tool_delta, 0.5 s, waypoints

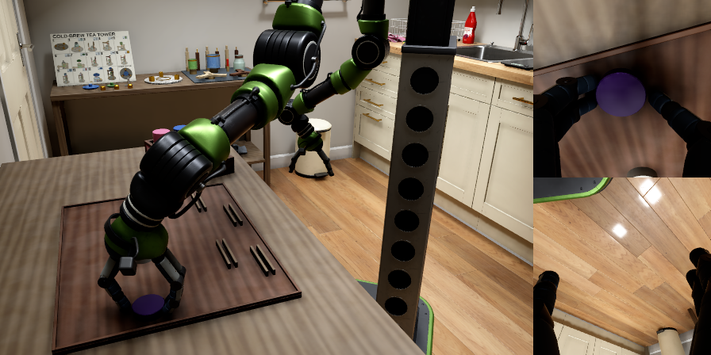R 160 647 1592, 7 99 14, -93 2 36, 126, tips 0 -75 146, 12 74 147, -12 74 147. L -187 462 597, 3 100 0, -100 3 0, 51, tips 0 36 145, 12 -32 147, -12 -32 147. Base. Camera 1308, 0 39 92, 100 0 0

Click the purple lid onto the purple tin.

R500500500i500500500m500500500 L500500501501500500477t500477494i500519496m500520495 B500500500
